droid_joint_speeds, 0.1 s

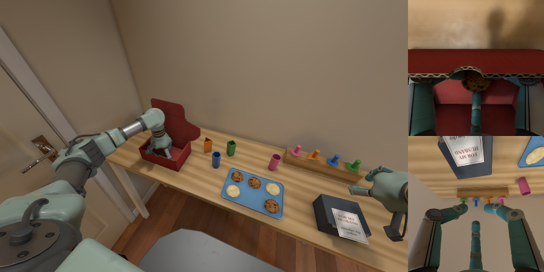R joints 58 60 -50 134 87 -116 44, 503 -300 222, 64 -6 -77, 46 83 32, 36, tips 0 -26 146, 22 13 147, -23 13 147. L joints 52 52 -54 76 101 -107 -9, 522 433 13, 0 -1 -100, -50 87 0, 48, tips 0 33 136, 27 -16 134, -28 -15 134. Torso joints 463. Base. Head 23 41. Camera 104 33 627, 69 29 -66, 39 -92 0

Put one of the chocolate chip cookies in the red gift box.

[0.00, 0.00, 0.00, 0.00, 0.00, 0.00, 0.00, 0.74, 0.000, 0.000, 0.000, 0.000, 0.000, 0.000, 0.000, 0.000, 0.000, 0.02, 0.01, -0.01, 0.03, 0.03, -0.03, 0.03, 0.67, 0.000, 0.015, 0.010, 0.020, -0.015, 0.015, -0.025, -0.010, 0.015, 0.000, 0.000, 0.000, 0.00, 0.00, 0.00]
